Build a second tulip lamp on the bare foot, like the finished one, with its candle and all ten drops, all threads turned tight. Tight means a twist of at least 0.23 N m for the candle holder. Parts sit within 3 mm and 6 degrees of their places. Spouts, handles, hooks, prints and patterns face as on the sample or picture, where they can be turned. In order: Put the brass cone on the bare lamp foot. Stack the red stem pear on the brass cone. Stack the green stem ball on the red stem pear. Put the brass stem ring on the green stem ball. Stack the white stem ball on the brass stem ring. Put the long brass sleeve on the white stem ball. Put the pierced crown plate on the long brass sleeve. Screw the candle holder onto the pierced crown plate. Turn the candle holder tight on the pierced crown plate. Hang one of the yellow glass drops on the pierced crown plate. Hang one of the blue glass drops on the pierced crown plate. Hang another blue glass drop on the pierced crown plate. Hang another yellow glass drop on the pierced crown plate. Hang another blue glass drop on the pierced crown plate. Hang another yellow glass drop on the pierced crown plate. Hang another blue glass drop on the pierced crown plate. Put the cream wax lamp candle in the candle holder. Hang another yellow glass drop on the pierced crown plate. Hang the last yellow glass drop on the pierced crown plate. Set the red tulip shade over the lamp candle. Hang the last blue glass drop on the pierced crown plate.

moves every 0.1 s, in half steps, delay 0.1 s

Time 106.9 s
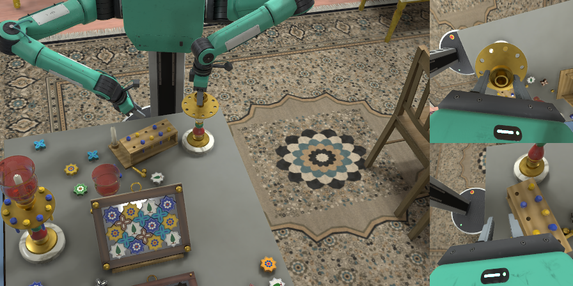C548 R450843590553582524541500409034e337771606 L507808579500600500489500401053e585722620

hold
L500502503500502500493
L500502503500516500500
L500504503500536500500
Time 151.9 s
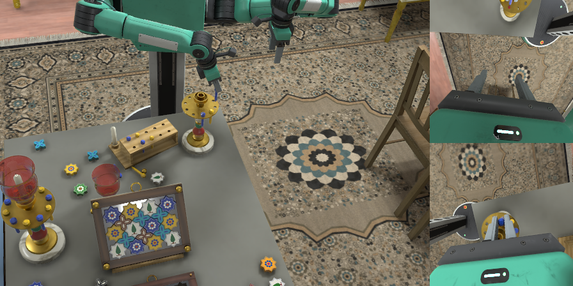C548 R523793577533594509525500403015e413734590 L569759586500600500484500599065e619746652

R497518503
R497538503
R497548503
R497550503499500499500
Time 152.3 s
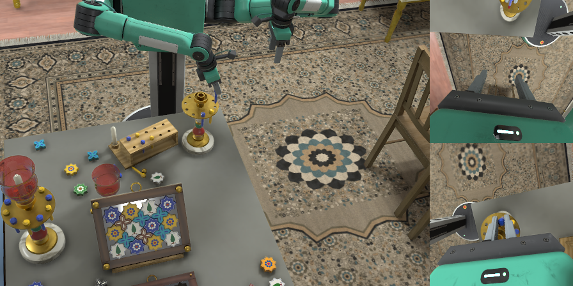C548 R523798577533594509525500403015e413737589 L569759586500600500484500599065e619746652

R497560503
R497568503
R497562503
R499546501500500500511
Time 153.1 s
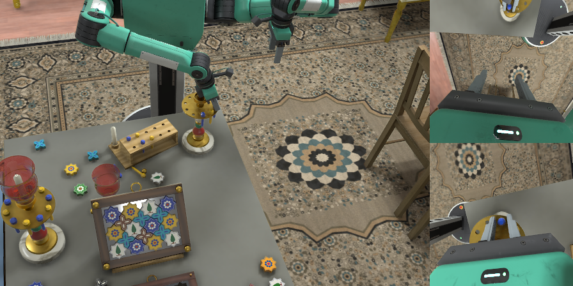C548 R523815577533594509525500403026e414743587 L569759586500600500484500599065e619746652

hold
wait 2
R497484503
R497466503
R489446503499498499500
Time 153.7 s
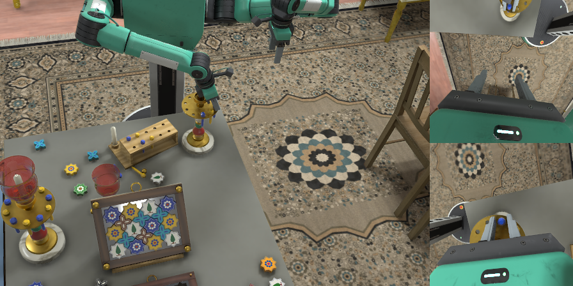C548 R523813577533594509525500403026e414741587 L569759586500600500484500599065e619746652

R474432505500496497500
R452422505501490496500
R429426505503486494507
R409444502501484493500
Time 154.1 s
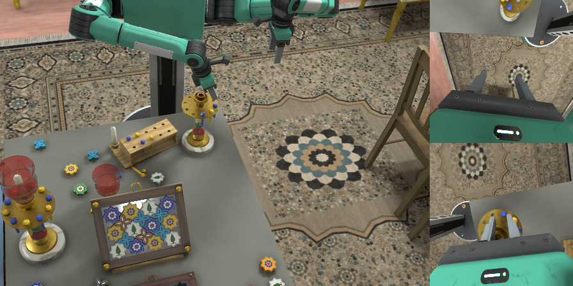C548 R516798578535593511530500405026e402737588 L569759586500600500484500599065e619746652

R402470498501482496500e405504506
R410518491501484499500e425522501
R418562482501486501500e435538496
R427586479500488503500
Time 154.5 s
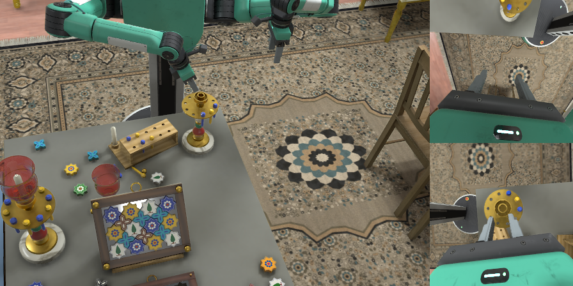C548 R497796576536592516541500409033e384741589 L569759586500600500484500599065e619746652

R432590479500490503500
R432592479497492503500
R431592478497492503500
R432590479497490503500
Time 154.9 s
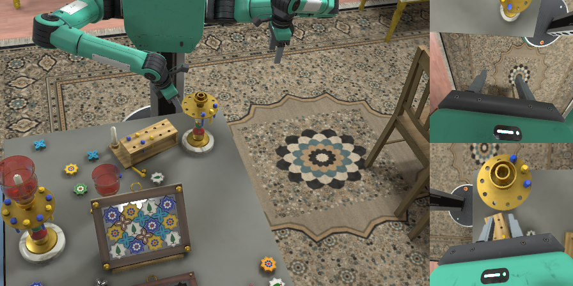C548 R481818571533593518548500412033e373753588 L569759586500600500484500599065e619746652

R432592479499490504500e465544501
R435590480499490504500e469542503
R438586480497492503500e470540504
R446574485499494501500e476536504
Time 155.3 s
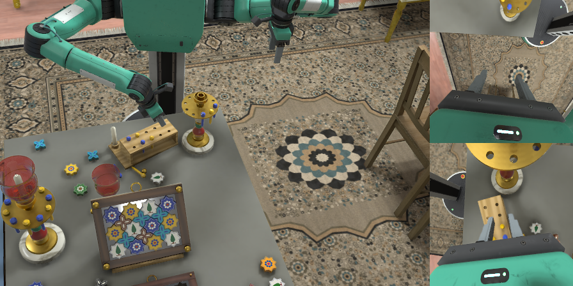C548 R468835567530594519554500416033e366763589 L569759586500600500484500599065e619746653

R459554490499494501500e482526504
R477530494e493514501
hold
hold
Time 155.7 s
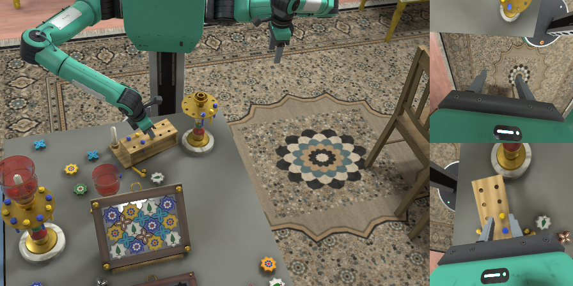C548 R461844564528594520557500418033e363767589 L569759586500600500484500599065e619746653

hold
hold
R506516506
R511530509500500500493
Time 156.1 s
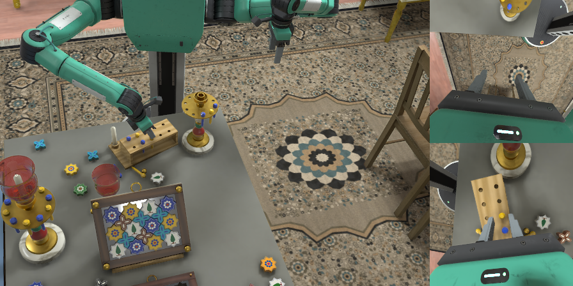C548 R462845565528594519557500418033e364767589 L569759586500600500484500599065e619746652

R510534507
R504530504
R501518504
hold
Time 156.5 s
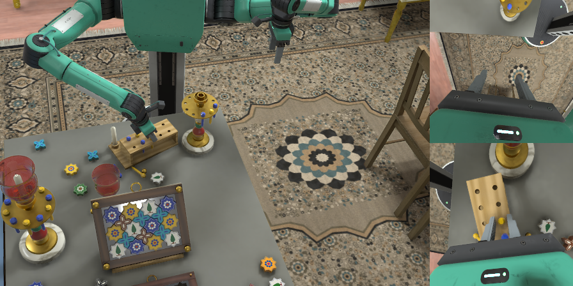C548 R464851565528594520557500418026e365770588 L569759586500600500484500599065e619746652

hold
R499500501500500500474
hold
hold
hold
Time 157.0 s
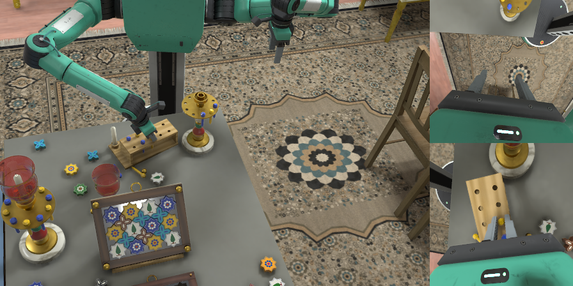C548 R464851565528594520557500418015e366770588 L569759586500600500484500599065e619746652

R499498501
R499480501
R497456503
R497434503e496458507
